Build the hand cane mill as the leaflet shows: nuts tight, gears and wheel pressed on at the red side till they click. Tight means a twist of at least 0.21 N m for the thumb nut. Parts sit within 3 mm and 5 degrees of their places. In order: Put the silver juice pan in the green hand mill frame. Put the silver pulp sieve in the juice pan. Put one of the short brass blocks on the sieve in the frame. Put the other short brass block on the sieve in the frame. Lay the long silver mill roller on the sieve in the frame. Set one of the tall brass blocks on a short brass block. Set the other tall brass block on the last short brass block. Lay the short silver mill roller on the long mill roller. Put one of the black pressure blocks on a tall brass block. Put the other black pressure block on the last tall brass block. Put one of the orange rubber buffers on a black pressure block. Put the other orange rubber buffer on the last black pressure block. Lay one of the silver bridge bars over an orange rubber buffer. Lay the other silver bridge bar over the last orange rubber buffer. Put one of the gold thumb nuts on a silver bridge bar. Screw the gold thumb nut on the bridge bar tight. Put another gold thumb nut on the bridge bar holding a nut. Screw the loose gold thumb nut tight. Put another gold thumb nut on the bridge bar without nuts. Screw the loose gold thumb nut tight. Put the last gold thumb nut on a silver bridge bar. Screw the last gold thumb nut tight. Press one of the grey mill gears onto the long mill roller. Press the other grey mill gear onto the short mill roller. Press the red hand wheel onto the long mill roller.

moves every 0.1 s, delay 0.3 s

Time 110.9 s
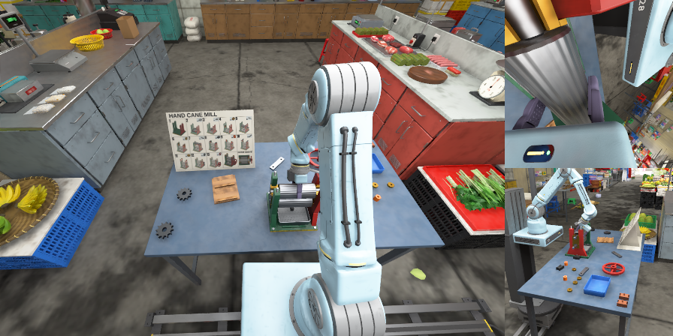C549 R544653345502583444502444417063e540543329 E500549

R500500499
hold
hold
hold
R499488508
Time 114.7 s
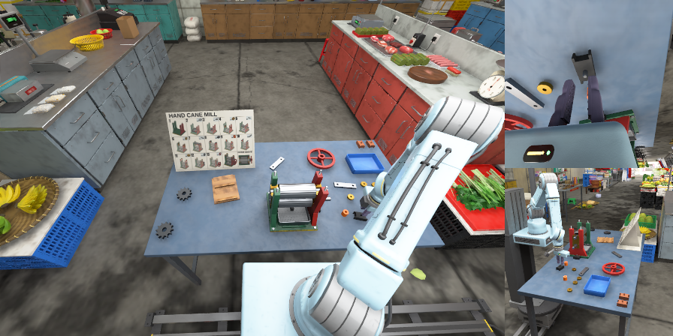C549 R618685344500600500477500403022e597557324 E500549

hold
hold
R501500500500500500478
hold
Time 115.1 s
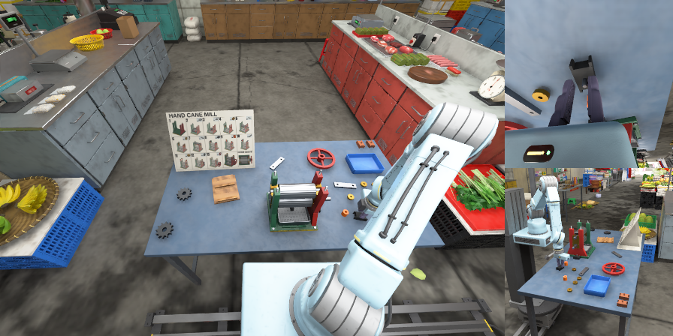C549 R618690344500600500477500403022e600561326 E500549

hold
hold
hold
hold
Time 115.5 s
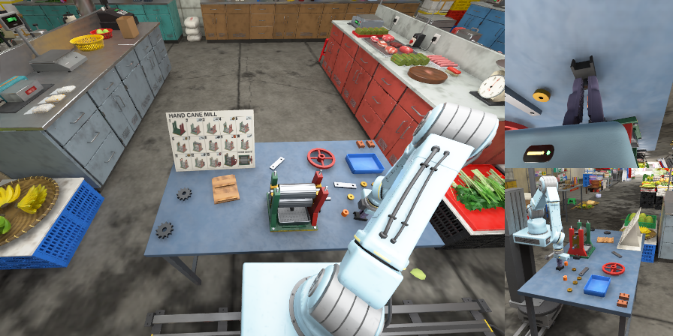C549 R618690344500600500477500403008e600561326 E500549

R500495500
R500486500
R500480500
R499480499
R500484500e489488496
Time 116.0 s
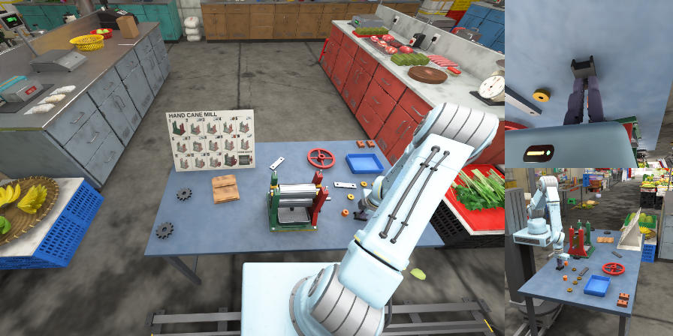C549 R618689344500600500477500403007e600560325 E500549

R500488500e491492499
R499494500e496496499
R500497500e499498499
hold
